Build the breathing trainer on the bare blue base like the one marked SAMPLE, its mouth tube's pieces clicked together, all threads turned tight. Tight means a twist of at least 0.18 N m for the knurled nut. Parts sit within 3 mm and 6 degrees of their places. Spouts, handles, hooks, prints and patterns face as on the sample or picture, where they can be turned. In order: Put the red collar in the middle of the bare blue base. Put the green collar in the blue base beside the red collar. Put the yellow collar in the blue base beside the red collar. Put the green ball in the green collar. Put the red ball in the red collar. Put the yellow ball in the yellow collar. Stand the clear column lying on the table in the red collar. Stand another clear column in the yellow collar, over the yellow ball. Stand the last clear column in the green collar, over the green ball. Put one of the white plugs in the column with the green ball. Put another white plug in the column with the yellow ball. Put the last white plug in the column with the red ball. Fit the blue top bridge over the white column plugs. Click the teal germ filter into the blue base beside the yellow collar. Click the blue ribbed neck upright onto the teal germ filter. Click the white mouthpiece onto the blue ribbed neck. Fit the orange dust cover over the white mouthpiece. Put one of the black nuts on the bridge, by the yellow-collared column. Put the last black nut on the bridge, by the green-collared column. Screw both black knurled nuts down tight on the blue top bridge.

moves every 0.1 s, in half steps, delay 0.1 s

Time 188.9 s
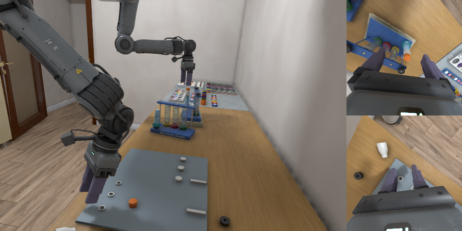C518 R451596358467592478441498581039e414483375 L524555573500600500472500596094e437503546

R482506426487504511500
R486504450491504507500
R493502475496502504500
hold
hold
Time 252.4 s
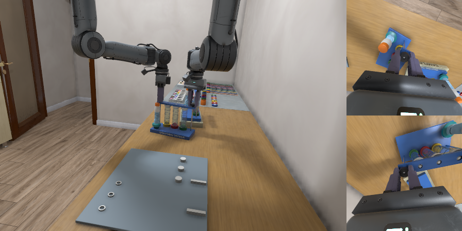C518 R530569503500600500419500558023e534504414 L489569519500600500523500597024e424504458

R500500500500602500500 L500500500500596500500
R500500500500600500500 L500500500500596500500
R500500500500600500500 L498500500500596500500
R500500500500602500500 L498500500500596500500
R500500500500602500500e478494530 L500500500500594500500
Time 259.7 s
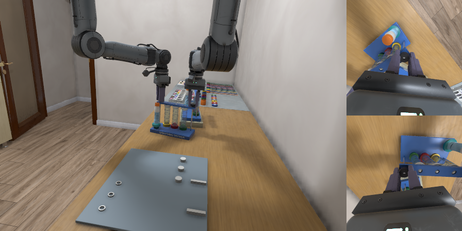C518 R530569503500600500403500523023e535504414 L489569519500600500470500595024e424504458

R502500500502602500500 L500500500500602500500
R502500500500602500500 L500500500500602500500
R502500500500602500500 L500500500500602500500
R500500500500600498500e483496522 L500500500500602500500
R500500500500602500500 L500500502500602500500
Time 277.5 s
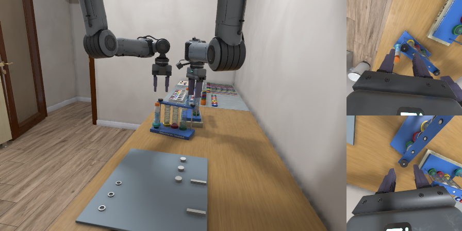C518 R530556503501600500451500587047e541504416 L489556519501600500599499512047e436503456

hold
hold
hold
R500518500500500500488 L502518500500500500488
R500540500 L502538500
R498554498 L500552502
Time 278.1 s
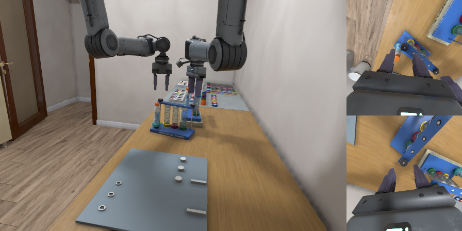C518 R530556503501600500451500587047e541504417 L490556519500600500599500512047e436503456

R498558498 L500558502
R500546500502500500500 L502548502
R500530500 L500532500
R502514500 L500514498
hold
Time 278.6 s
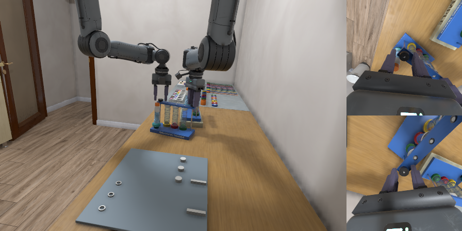C518 R530569503500600500452500587035e533504416 L489570519500600500599500512035e426504466

R500500500
hold
hold
hold
R500500500500500500465 L500500500500500500465
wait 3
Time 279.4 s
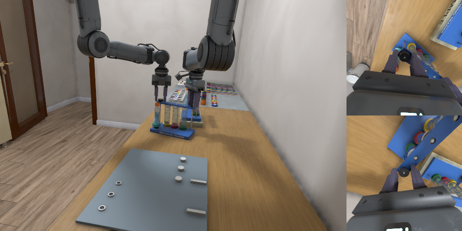C518 R530570503500600500451500587035e533504416 L490570519500600500599500512025e426504466

hold
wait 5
L500502500
hold
L500502500500522500500
L500502500500558500500
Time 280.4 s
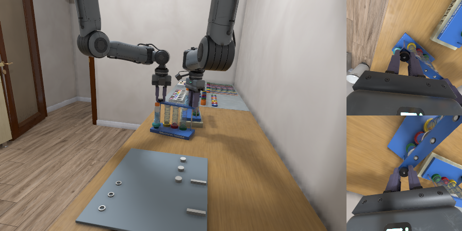C518 R530570503500600500451500587023e533504416 L490570519500600500599500511025e426504466

L500502500500564500500
L500502500500536500500
hold
hold
R500500502500500500524 L500500500500502500523
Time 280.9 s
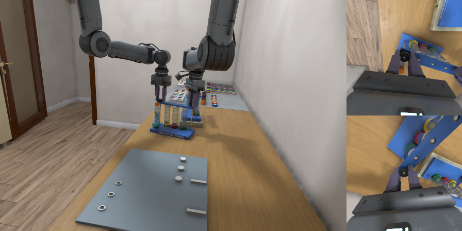C518 R530570503500600500451500587023e533504416 L489570519500600500598500478024e426503470

hold
hold
hold
hold
hold
Le497502488
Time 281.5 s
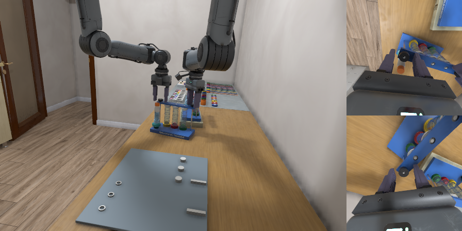C518 R530570503500600500451500587047e533504416 L489570519500600500597500477047e426503470

Le497504475
L500502498e495504473
Le495504477
R500500500 Le494502479
Le494502481
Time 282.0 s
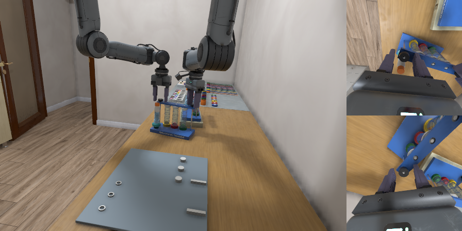C518 R530570503500600500451500587047e533504416 L489570519500600500597500477047e425504464

Le494502483
hold
R500492500 L500490500e496500485
R500474500 L500474500
R500456500 L500456498
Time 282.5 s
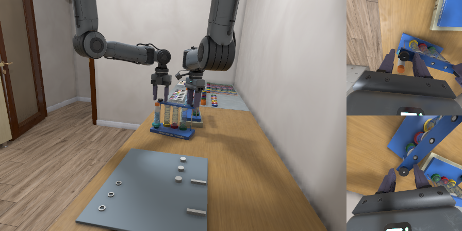C518 R530567503500600500451500587047e535504416 L489567519500600500597500477047e425504459

R502438500 L500438502
R500434500 L502434502
R500448500e535496514 L500448500
R500466500 L498466500
L500486500
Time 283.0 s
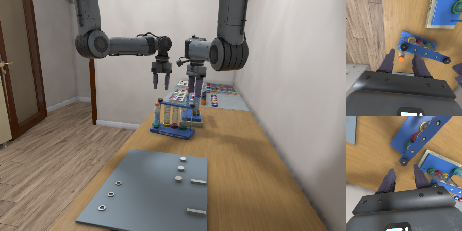C518 R530553503500600501451500587047e544503417 L489553519500600500597500477047e430504454

R500498500
hold
R500500500
hold
hold
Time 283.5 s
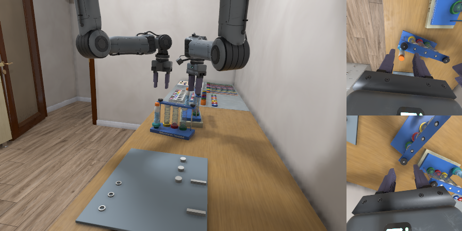C518 R530552503500600500451500587047e544503418 L490552519500600500597500477047e430504454

hold
hold
hold
hold
hold
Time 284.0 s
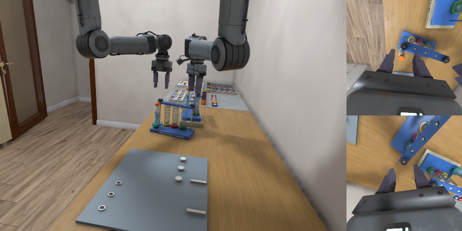C518 R530552503500600500451500587047e544503417 L490552519500600500597500477047e430504454

done
